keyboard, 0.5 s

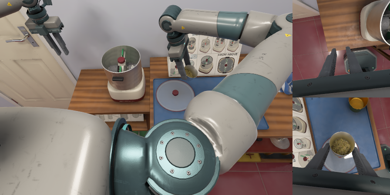R 157 545 500, 34 94 -10, -37 3 -93, 68. L -447 481 603, 0 100 0, 100 0 -1, 29. Base. Camera 767, -5 83 55, 100 6 0

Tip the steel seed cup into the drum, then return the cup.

R> a110 r29 w50 i2 e2 j6 x10
